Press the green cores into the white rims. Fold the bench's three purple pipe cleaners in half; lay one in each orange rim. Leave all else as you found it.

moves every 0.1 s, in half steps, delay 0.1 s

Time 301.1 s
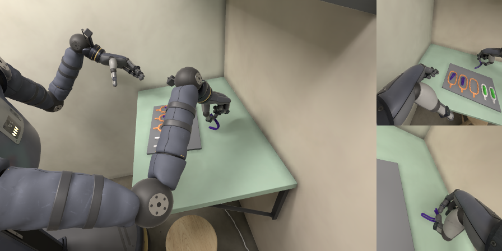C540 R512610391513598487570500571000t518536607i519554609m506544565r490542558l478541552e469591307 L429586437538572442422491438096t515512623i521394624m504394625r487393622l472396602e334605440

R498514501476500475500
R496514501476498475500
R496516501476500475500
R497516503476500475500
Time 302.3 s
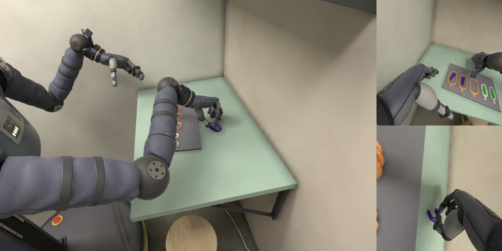C540 R513616392543575451570507571000t518536607i519554609m506544565r490542558l478541552e467587319 L429586437538572442422491438096t515512623i521394624m504394625r487393622l472396602e334605440

R516500515502502523500
R516504515501502521500
R515508512498502518500
R512510510497502516500l500500501
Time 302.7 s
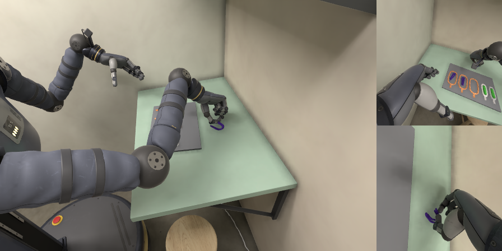C540 R517618395529581450569519570000t518536607i519554609m506544565r490542558l478541552e467583325 L429586437538572442422491438096t515512623i521394624m504394625r487393622l472396602e334605440

R507508508t499502498i500499498m500500502r500500502
R504506505t499495500i499507499m500501504l501499504
R503504501t499491499i498513499m500499507r499500505l501497504
Rt500491500m500500504r500499503l500499505
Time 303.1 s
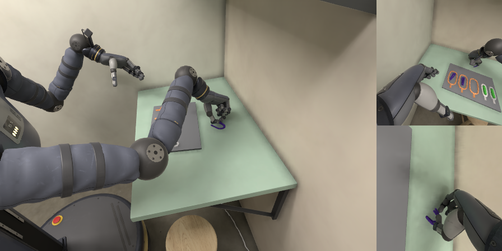C540 R517619396527582449569521570006t517531606i518561608m507544569r490542561l479539556e466582327 L429586437538572442422491438096t515512623i521394624m504394625r487393622l472396602e334605440

R500500500i499507500m500500502l500500504
Rt500498500m500500503r500500502l500500502
Rr500500502
hold
R500498500500498500500t499496500i499504500r500500502
R500490500502496499500t499494501i499506500
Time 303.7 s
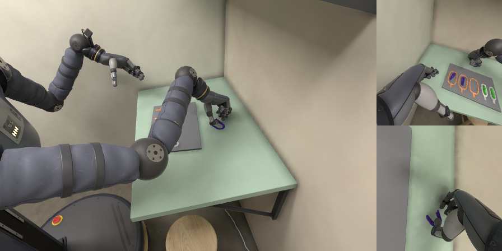C540 R517619396527582450568520570016t517525606i517569608m507544574r490541565l478539559e467582327 L429586437538572442422491438096t515512623i521394624m504394625r487393622l472396602e334605440

R501482497505492496500t499495500r500499501
R501478491507484491500
R502480482510476488500e521516437
R501490474512472485500
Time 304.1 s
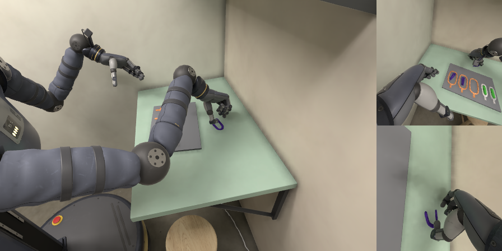C540 R518615396535582456563514577023t516521606i516574608m507544574r490540566l478539559e469584319 L429586437538572442422491438096t515512623i521394624m504394625r487393622l472396602e334605440

R502498471513472484500
R501506478510476488500
R501508485507482491500
hold
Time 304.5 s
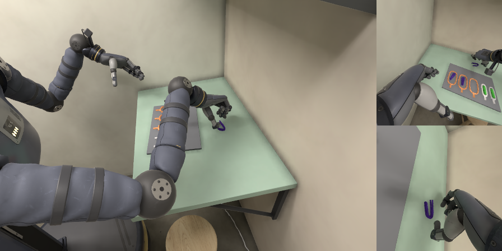C540 R519615391551581472547501588023t516521606i516574608m507544574r490540566l479539559e471589305 L429586437538572442422491438096t515512623i521394624m504394625r487393622l472396602e334605440

R501504497502498499500
hold
hold
R500500500500508500500
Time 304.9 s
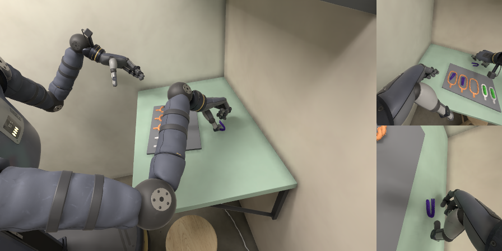C540 R519616391552581473546500589023t516521606i516574608m507544574r490540566l479539559e471589304 L429586437538572442422491438096t515512623i521394624m504394625r487393622l472396602e334605440

R500498500500518500500
R499498503499526498500
R501498502499532498500
R498500501500534500500
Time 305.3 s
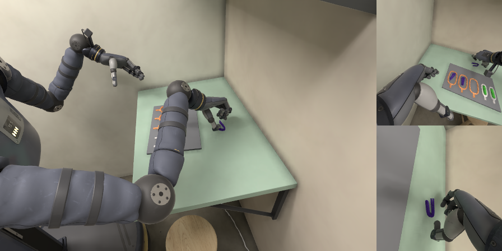C540 R519616391548581466558500582023t516521606i516574608m507544574r490540566l479539559e469589310 L429586437538572442422491438096t515512623i521394624m504394625r487393622l472396602e334605440

R498500501500536500500
R498500501500534500500
R501498502500534500500
R501498502500534500500
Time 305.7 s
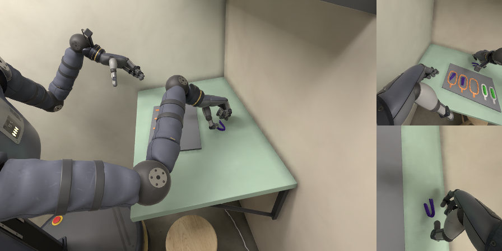C540 R518616390538581455577500564023t516521606i516574608m507544574r490540566l479539559e467588319 L429586437538572442422491438096t515512623i521394624m504394625r487393622l472396602e334605440

R501498502499534498500
R498500501500528500500
R500500500500522500500
hold
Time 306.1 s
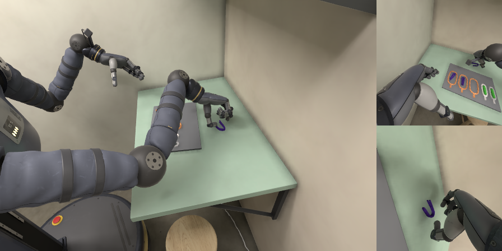C540 R518615390526581447590500543023t516521606i516574608m507544574r490540566l479539559e464585327 L429586437538572442422491438096t515512623i521394624m504394625r487393622l472396602e334605440

R500500500500504500500
hold
hold
R497510497
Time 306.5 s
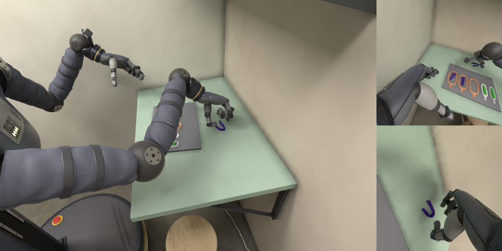C540 R518615390524581447591500542023t516521606i516574608m507544574r490540566l479539559e464585328 L429586437538572442422491438096t515512623i521394624m504394625r487393622l472396602e334605440

R494520496
R494526496
R497524499t501504500i501496500
R500518500t501505500i501495500
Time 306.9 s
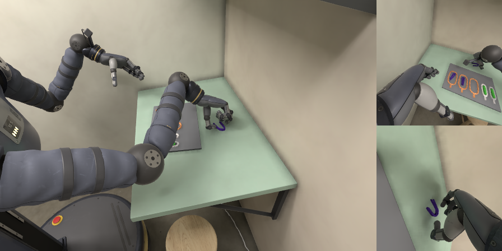C540 R517620390525581447591500542022t516521606i517573608m507544574r490540566l479539559e463587327 L429586437538572442422491438096t515512623i521394624m504394625r487393622l472396602e334605440

Ri501495500
R500502500i500495500
Rt500501500i500495500
Rt500501500i500495500
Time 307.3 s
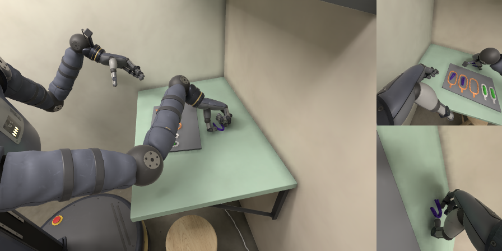C540 R517621390525581447591500542014t517526606i517566608m507544574r490540566l479539559e463588327 L429586437538572442422491438096t515512623i521394624m504394625r487393622l472396602e334605440

Rt500503500i500495500
Rt501504500i501495500
Rt501504500i501495500
Rt501504500i501494500
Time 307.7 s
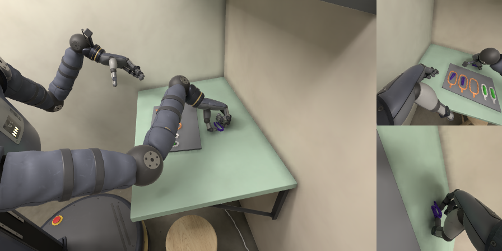C540 R517621390525581447591500542009t518529607i518561608m507544574r490540566l479539559e463588327 L429586437538572442422491438096t515512623i521394624m504394625r487393622l472396602e334605440

Rt500504500i501494500
Rt500504499i501494499
Rt500504500i501494499
Rt500505500i500494499
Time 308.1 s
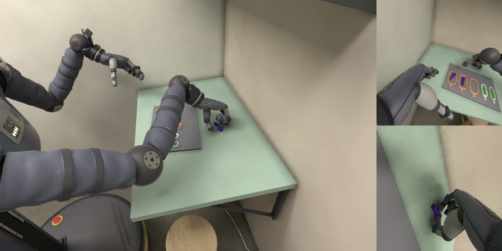C540 R517621390525581447591500542004t518531607i519557609m507544574r490540566l479539559e463588327 L429586437538572442422491438096t515512623i521394624m504394625r487393622l472396602e334605440

Ri500498499
R500500500t500502499i500497498
R501490497m500500499r500500499l500501499
R499476498499496498500i501496498m500500498r500501498
R492462501499484498500e516492481
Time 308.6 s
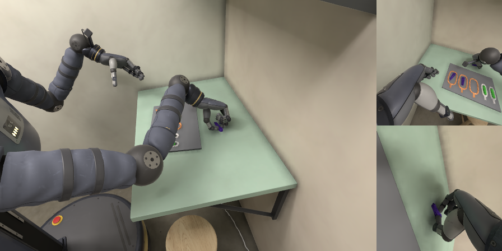C540 R517619389525581447590500543001t518533607i518556609m507544573r490540565l478539558e463587327 L429586437538572442422491438096t515512623i521394624m504394625r487393622l472396602e334605440

R480456503499472498500m500500498l501500499
R465460504499466496500
R453470507497462497500
R450480508497462497500
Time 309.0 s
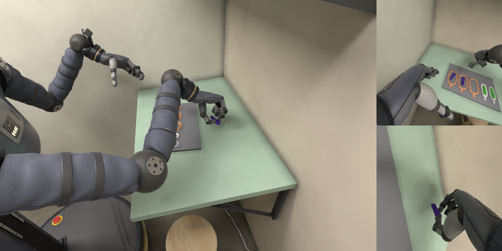C540 R511611391539579454578498563001t518533607i519556609m507544571r490541564l479540557e466588320 L429586437538572442422491438096t515512623i521394624m504394625r487393622l472396602e333605439

R447484507499462498500
R445490506499464498500
R445494506499464496500
R443498508499464496500
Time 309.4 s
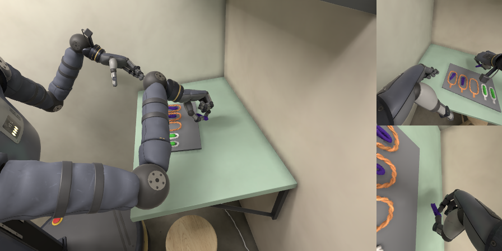C540 R500608393553578466558497582001t518533607i519556609m507544571r490541564l479539557e467591313 L429586437538572442422491438096t515512623i521394624m504394625r487393622l472396602e333605439

R443500506497462499500
R445500506497462499500
R445504506499462498500e507504472
R443508508499464498500
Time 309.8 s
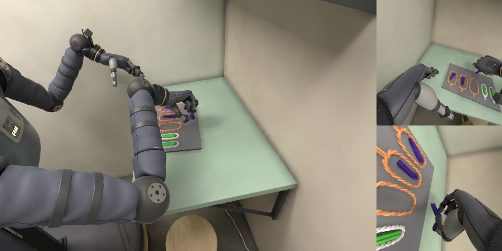C540 R488608395562576481532498595001t518533607i519556609m507544571r490541564l479539557e467593306 L429586437538572442422491438096t515512623i521394624m504394625r487393622l472396602e333605439

R445510508499464496500
R445514508499464496500
R449516506499464498500
R463518505499470498500
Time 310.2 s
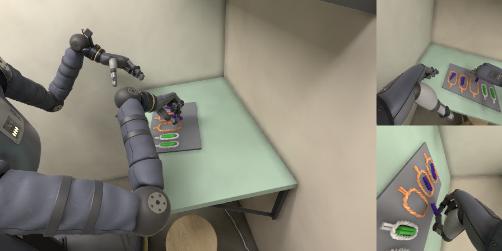C540 R476611397567575497506498600001t518533607i519556609m507544571r490541564l479539557e468595301 L429586437538572442422491438096t515512623i521394624m504394625r487393622l472396602e334605440

R477518502499478498500t500501499
R489512500
hold
hold
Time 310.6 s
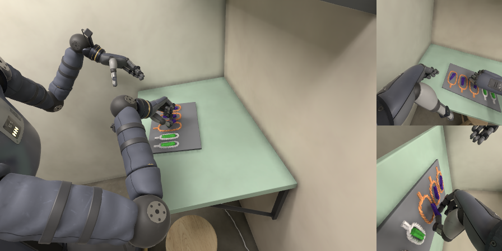C540 R473613398567574504496498600001t518533607i519556609m507544571r490541564l479539557e468595299 L429586437538572442422491438096t515512623i521394624m504394625r487393622l472396602e334605440

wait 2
R501510502
R501518502500498500500
R500522500
R500520500
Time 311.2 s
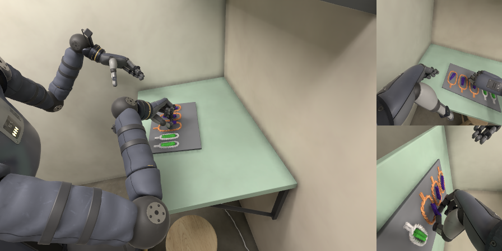C540 R473616398567574504495498600001t518533607i519556609m507544571r490541564l479539557e467596298 L429586437538572442422491438096t515512623i521394624m504394625r487393622l472396602e334605440

R499514498t500500499i500500498m500500501
Rt500496500i499506499m500500502r500499501l500500501
R501500497t500494502i499510499r500500502l500500502
R501498497t500494500i499510499m500500502
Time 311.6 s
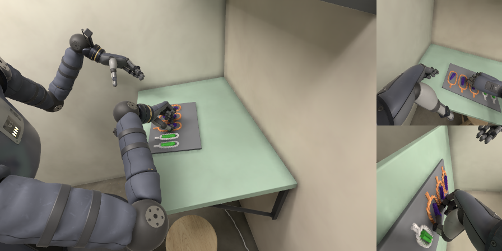C540 R473618398567574504495498600005t518531606i518559608m507544573r490540564l479539558e466597297 L429586437538572442422491438096t515512623i521394624m504394625r487393622l472396602e334605440

R500496496i499507499r500500501
Rt500496500i499504500
Ri500501500
R500498500i500499500
